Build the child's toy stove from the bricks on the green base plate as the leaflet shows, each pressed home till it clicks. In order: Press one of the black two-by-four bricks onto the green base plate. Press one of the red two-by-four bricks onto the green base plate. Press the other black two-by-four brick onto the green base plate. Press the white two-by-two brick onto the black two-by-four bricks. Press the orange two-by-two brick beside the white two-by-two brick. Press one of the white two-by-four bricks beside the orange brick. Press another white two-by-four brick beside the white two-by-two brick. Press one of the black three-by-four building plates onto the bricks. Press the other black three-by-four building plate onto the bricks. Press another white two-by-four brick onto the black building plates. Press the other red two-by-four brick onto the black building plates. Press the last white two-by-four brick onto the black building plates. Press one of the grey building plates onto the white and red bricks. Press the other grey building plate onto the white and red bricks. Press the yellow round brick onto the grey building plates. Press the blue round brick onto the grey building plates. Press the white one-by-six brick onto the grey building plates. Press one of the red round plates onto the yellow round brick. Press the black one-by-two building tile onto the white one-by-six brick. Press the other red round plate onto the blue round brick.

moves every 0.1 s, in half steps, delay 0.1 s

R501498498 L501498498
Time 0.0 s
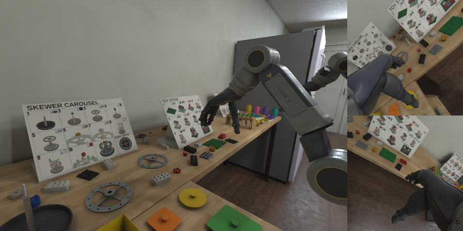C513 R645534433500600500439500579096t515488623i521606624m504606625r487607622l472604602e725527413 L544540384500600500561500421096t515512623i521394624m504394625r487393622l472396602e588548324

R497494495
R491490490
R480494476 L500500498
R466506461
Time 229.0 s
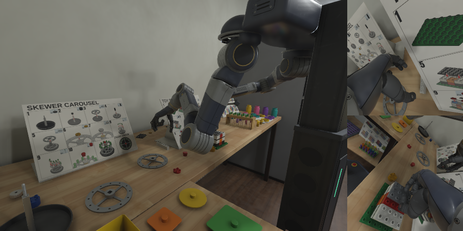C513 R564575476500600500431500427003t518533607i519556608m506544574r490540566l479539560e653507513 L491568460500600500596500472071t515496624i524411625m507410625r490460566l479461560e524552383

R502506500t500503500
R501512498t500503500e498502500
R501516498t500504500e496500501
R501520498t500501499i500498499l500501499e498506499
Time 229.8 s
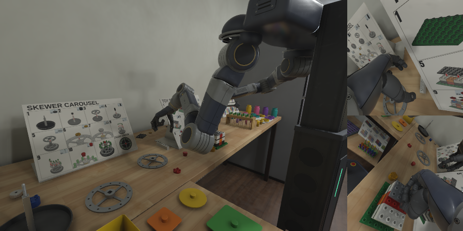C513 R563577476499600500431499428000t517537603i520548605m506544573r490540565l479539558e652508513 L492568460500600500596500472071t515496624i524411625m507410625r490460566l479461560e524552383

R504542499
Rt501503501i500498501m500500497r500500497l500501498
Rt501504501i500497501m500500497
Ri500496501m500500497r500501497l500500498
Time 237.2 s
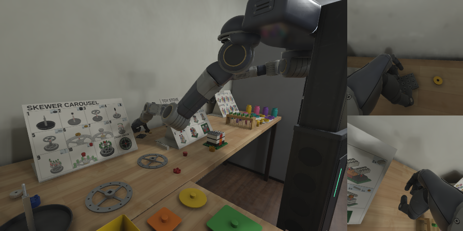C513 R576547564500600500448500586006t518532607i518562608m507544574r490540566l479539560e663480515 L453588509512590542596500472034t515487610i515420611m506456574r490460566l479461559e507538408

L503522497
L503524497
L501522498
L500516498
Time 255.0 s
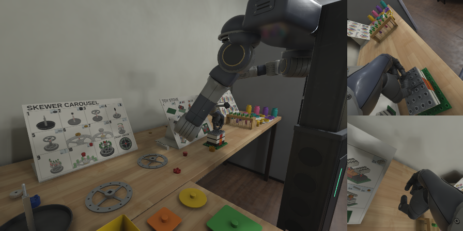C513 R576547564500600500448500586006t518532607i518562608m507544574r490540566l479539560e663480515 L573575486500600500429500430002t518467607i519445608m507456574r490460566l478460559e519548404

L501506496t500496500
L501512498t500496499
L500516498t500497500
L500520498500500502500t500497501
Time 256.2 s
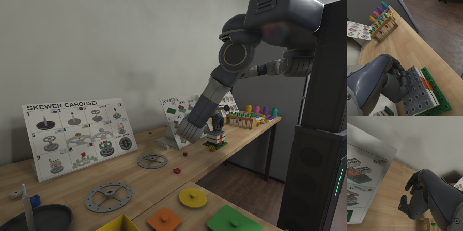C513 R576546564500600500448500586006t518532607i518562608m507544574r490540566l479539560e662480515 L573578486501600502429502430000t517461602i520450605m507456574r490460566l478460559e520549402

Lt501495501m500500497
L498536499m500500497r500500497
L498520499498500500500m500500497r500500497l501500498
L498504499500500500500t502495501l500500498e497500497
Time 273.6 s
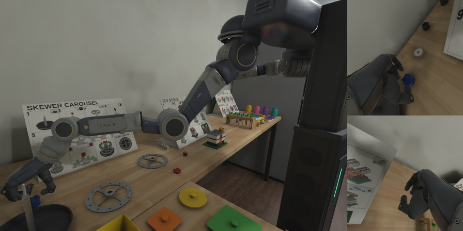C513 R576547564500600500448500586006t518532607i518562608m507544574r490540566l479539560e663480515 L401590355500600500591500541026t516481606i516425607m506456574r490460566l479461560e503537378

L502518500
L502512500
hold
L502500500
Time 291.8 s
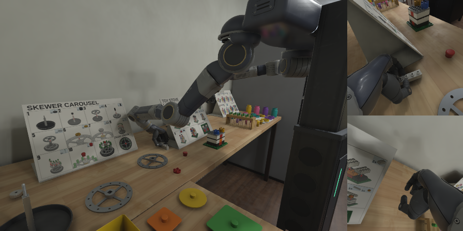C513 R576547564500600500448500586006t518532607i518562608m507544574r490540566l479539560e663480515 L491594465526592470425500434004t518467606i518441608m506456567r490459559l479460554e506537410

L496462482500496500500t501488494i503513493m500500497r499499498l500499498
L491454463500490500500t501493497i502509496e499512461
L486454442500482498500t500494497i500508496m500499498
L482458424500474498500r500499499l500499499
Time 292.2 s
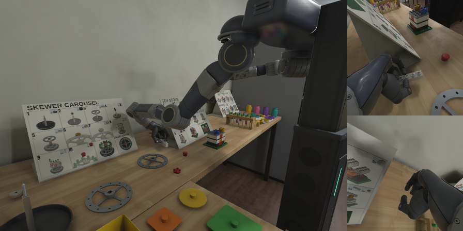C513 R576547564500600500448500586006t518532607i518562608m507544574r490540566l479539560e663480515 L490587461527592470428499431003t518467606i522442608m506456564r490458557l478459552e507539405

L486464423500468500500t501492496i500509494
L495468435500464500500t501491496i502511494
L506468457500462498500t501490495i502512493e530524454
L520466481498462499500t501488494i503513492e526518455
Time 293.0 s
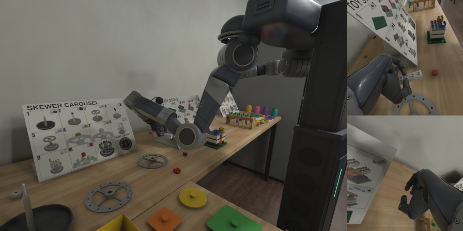C513 R576547564500600500448500586006t518532607i518562608m507544574r490540566l479539560e663480515 L494570446539592489473500404004t517467606i520442608m506455563r490457556l478458551e521551385

L566454552500464500500
L571454557500462500500
L574456560502462500500
L577458562502464500500
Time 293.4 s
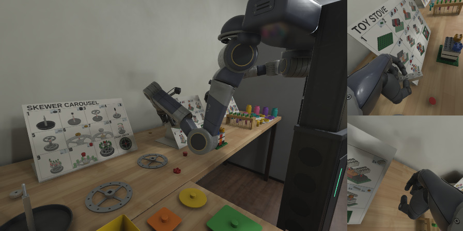C513 R576547564500600500448500586006t518532607i518562608m507544574r490540566l479539560e663480515 L508560458540592500501499400004t518467607i521442609m506455563r490457556l478458551e532555387

L580462561500466498500
L582466558500466498500
L585472556502464500500
L591478552502462500500
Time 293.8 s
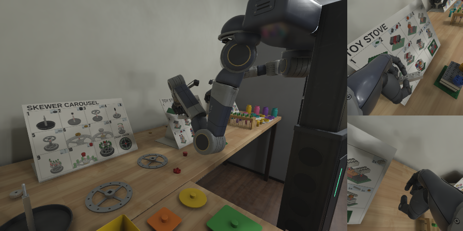C513 R576547564500600500448500586006t518532607i518562608m507544574r490540566l479539560e663480515 L526552472539591510528499404004t518467607i521442609m506455563r490457556l478458551e537557390

L595490545500462498500
L597502534500462500500
L596516522502464500500
L589534511502468500500
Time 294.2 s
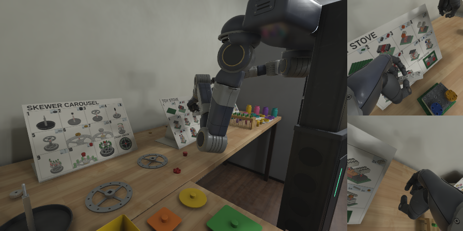C513 R576547564500600500448500586006t518532607i518562608m507544574r490540566l479539560e663480515 L547550483534592521554499416004t518467607i521442609m506455563r490457556l478458551e540557393

L575552503502474500500
L557564497502480500500
L535562494500486500500t503487494i500514491
L515550494t502492497i499510494
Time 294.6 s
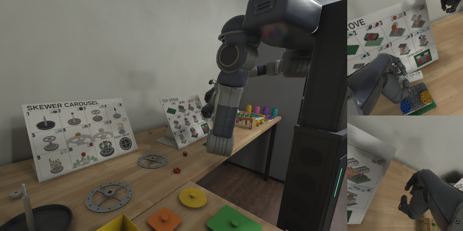C513 R576547564500600500448500586006t518532607i518562608m507544574r490540566l479539560e663480515 L564560485530591528570500428004t518467607i521442609m506455563r490457556l478458551e548558389

L503532497t502493497i499508495
hold
hold
hold
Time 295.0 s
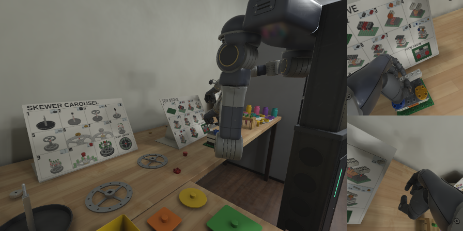C513 R576547564500600500448500586006t518532607i518562608m507544574r490540566l479539560e663480515 L566568485529591529572500430004t519468607i519442609m506455563r490457556l478458551e552558384

hold
hold
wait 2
L499500496
hold
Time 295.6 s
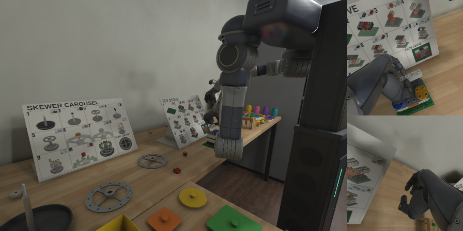C513 R576547564500600500448500586006t518532607i518562608m507544574r490540566l479539560e663480515 L566568485529591529572500430004t519468607i519442609m506455563r490457556l478458551e552558384

hold
hold
L497502497502506500500
L493506496504512501500
L495510495
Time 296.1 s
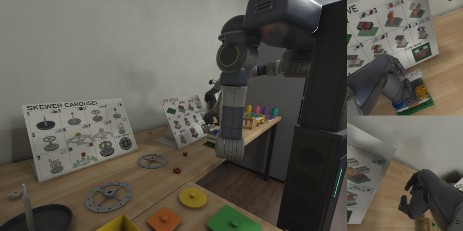C513 R576547564500600500448500586006t518532607i518562608m507544574r490540566l479539560e663480515 L566568485530591529570500429004t519468607i519442609m506455563r490457556l478458551e553558382

L499516496
L500520498t500493497
L498518499
L500510498
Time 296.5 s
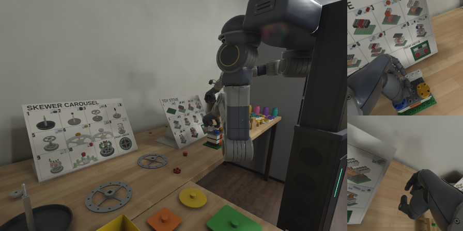C513 R576547564500600500448500586006t518532607i518562608m507544574r490540566l479539560e663480515 L565572485530591529568501426004t519468607i519442609m506455563r490457556l478458551e558558378

hold
hold
L499498496500502500500
hold
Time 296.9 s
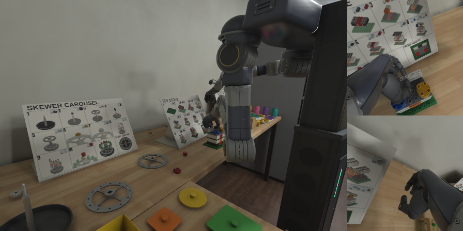C513 R576547564500600500448500586006t518532607i518562608m507544574r490540566l479539560e663480515 L565573485530591529568501426004t519468607i519442609m506455563r490457556l478458551e558557377

L500500498
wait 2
L500498498
L500498498500498500500
hold
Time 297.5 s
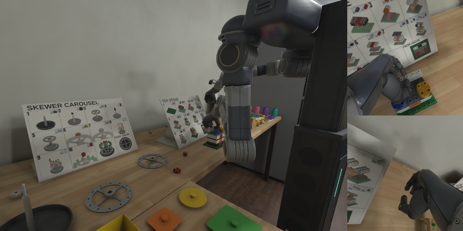C513 R576547564500600500448500586006t518532607i518562608m507544574r490540566l479539560e663480515 L565573485530591529567501426004t519468607i519442609m506455563r490457556l478458551e558557377

L500502498
L500504498
L500504498
L501508498
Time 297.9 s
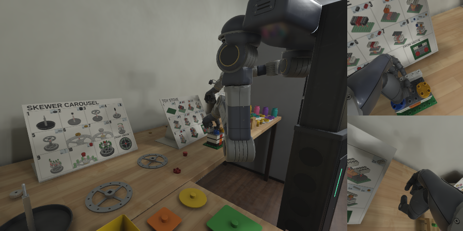C513 R576547564500600500448500586006t518532607i518562608m507544574r490540566l479539560e663480515 L565573485530591529568501427004t519468607i519442609m506455563r490457556l478458551e558557377

L501512498
L502516500t500491496i501509495
L502520500t500490496i501511494
Lt500488495i502512494
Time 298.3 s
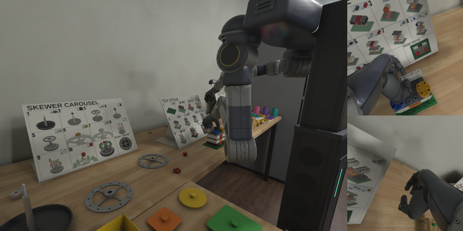C513 R576547564500600500448500586006t518532607i518562608m507544574r490540566l479539560e663480515 L565575485530591530568502427005t519468607i519442608m506455563r490457556l478458551e559557377

Lt500487494i503513493
Lt500485493i503514492
L504512499i501515491
hold
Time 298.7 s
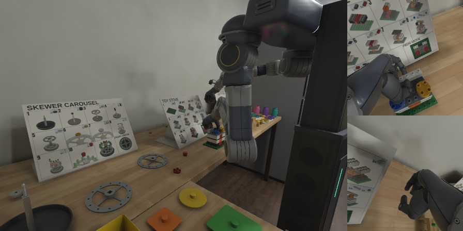C513 R576547564500600500448500586006t518532607i518562608m507544574r490540566l479539560e663480515 L565575485530591530568502427005t520468607i521442608m506455563r490457555l478458551e559557377

L501512498
L502516500492500500500
L502518500484500502500
L502518500486500503500
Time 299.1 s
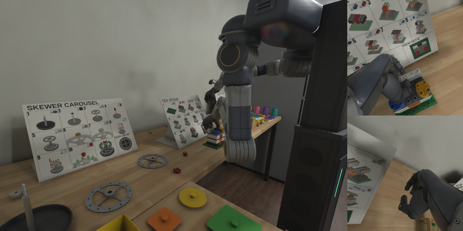C513 R576547564500600500448500586006t518532607i518562608m507544574r490540566l479539560e663480515 L565575485530591528568500426005t519468607i518442608m506455563r490457555l478458551e558558378

hold
hold
L503514497498500499500i503514492
hold
L503512497
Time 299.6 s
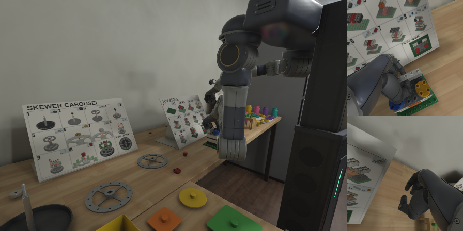C513 R576547564500600500448500586006t518532607i518562608m507544574r490540566l479539560e663480515 L565576485528593523568498426005t519468607i518442607m506455563r490457556l478458551e554558382

L501506498500500500500
L500500498t500488494i502511495
L500500498t500496498i501504498
L500500498t500501500i500499500
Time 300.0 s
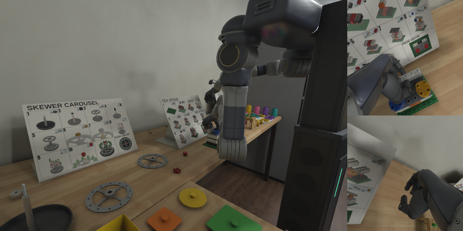C513 R576547564500600500448500586006t518532607i518562608m507544574r490540566l479539560e663480515 L565576485528593523568498426005t519468607i518442608m506455563r490457556l478458551e554558382

Lt500503501i500498500
Lt500504500i500497500
Lt500505501i499496500
Lt500502499i499496499m500500501
Lt499500499i499496500m500501505r500501502l500501501
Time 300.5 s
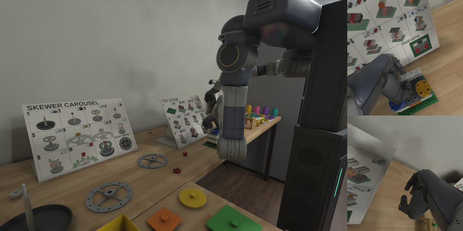C513 R576547564500600500448500586006t518532607i518562608m507544574r490540566l479539560e663480515 L565576485528593523568498426010t519472608i518439608m506455563r490457556l478458551e554558382

L500496498m500500506r500502506l501502505
L500486498m500500506r500502505l500502504
L501478498t499499500m500500506r500503505l501501506
L500484498m500501505r500501505
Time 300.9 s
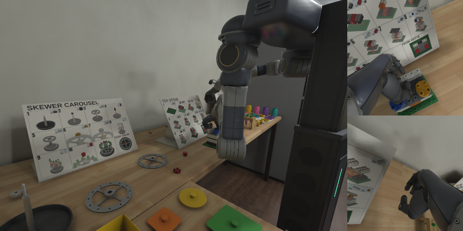C513 R576547564500600500448500586006t518532607i518562608m507544574r490540566l479539560e663480515 L565575485528593523568497426012t518472607i517435607m506456569r490459560l478460555e553558383

L499494496l501501504
Lm500500502r500499503l500500502
Ll500500501
L500496498
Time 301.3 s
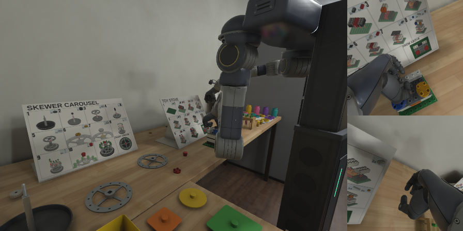C513 R576547564500600500448500586006t518532607i518562608m507544574r490540566l479539560e663480515 L565573485528593523568498426011t518472607i517435608m506457574r490460565l479461559e552558384

L499482502
L494464508500500502500
L483444525497500505500e424490586
L476430545494500508500e403472626
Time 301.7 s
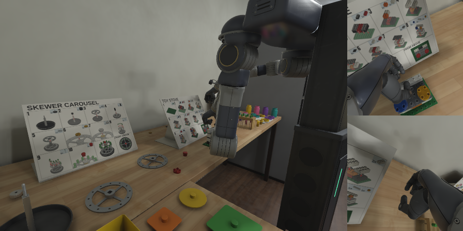C513 R576547564500600500448500586006t518532607i518562608m507544574r490540566l479539560e663480515 L564567487527593523568498426011t518472607i517435608m506456574r490460566l478461559e549558388

L468426557490500511500
L466422566490500511500
L465422568492500510500
L464422566492500510500
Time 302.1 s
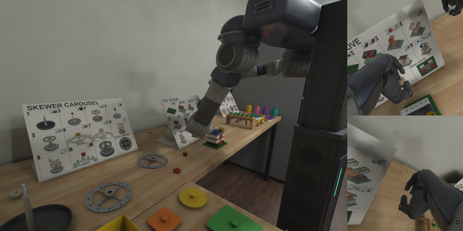C513 R576547565500600500448500586006t518532607i518562608m507544574r490540566l479539560e663480515 L557551501520597517568499427011t518472607i517435608m506456574r490460566l478461559e531549416

L464422566492500510500
L464422566492500510500
L464424566492500510500e485418574
L463424569494502510500
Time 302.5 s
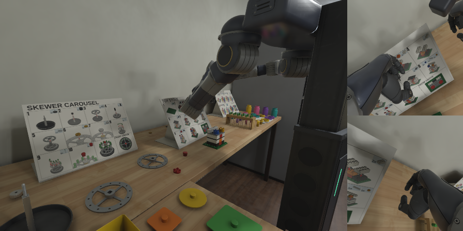C513 R576547564500600500448500586006t518532607i518562608m507544574r490540566l479539560e663480515 L549534516512599509568499427011t518472607i517435608m506456574r490460566l478461559e526533437

L463424567494500510500
L464426566495500512500
L466430564495500512500
L468436555494500510500
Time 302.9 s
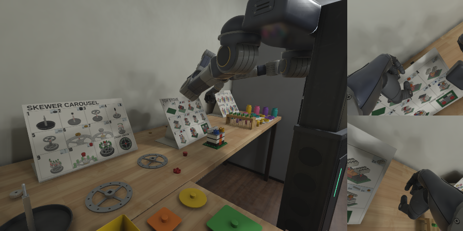C513 R576547564500600500448500586006t518532607i518562608m507544574r490540566l479539560e663480515 L540517532504600503568500427011t518472607i517435608m506456574r490460566l478461559e526513451

L475450541498500507500
L484468527499500504500
L490486511
hold
